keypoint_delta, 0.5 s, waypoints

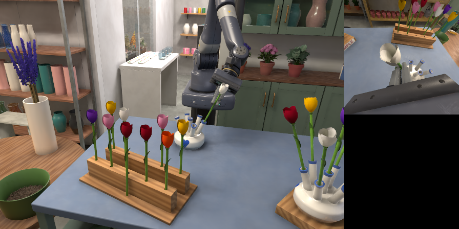R 166 320 840, -45 66 -60, -89 -38 26, 6. Base. Camera 516, 1 41 91, 100 -2 0

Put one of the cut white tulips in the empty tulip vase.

R500501501516508495482493505 B500500500
